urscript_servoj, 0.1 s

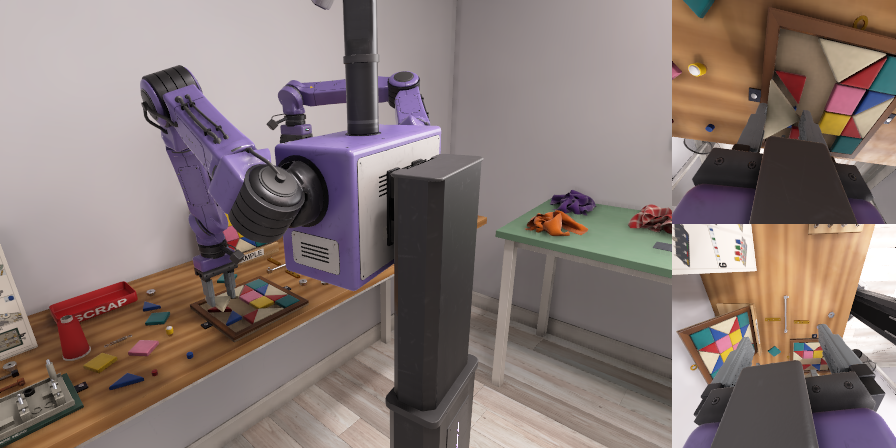R joints 140 51 47 95 85 106 -92, 510 -301 333, 0 0 -100, -100 -1 0, 94. L joints 130 -1 21 111 -30 -29 48, 430 116 64, 0 0 -100, -14 -99 0, 48. Torso joints 836. Base. Camera -400 662 577, 59 -74 -33, -79 -61 -5
servoj([2.4475, 0.8865, 0.8202, 1.6652, 1.4895, 1.8482, -1.6013]) # right
rq_move(1) # right
servoj([2.2655, -0.0257, 0.3622, 1.9389, -0.5190, -0.5040, 0.8431]) # left
rq_move(126) # left
set_torso([0.836])
set_base([0.000, 0.000, 0.0000])

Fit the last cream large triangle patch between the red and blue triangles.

servoj([2.4463, 0.8855, 0.8202, 1.6632, 1.4899, 1.8479, -1.6023]) # right
servoj([2.2053, -0.0575, 0.3393, 1.9067, -0.5383, -0.4561, 0.8407]) # left
rq_move(143) # left
set_base([0.000, 0.000, 0.0001])
